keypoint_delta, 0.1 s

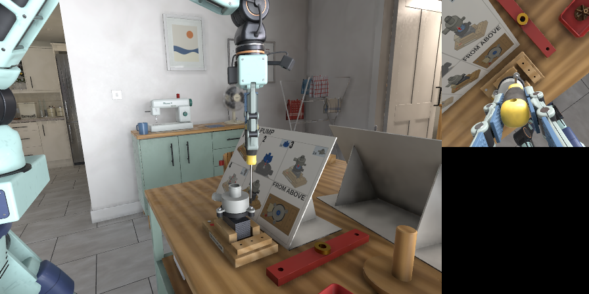R 68 99 570, 0 100 0, 0 0 -100, 31. Base. Camera 374, -1 20 98, 100 4 0

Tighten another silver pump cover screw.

R501505499500499491500499509 B500500500
